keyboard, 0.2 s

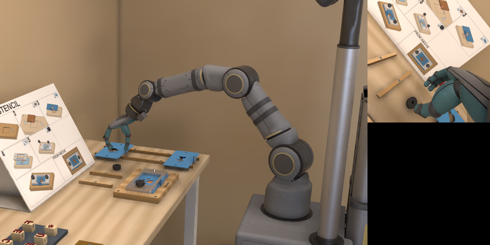R -192 613 1805, 2 100 0, -98 2 17, 39, tips 12 14 105, 20 65 105, 5 65 105. Base. Camera 1549, 1 28 96, 100 -4 0

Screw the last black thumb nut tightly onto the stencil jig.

> a2 f16 w6 q3
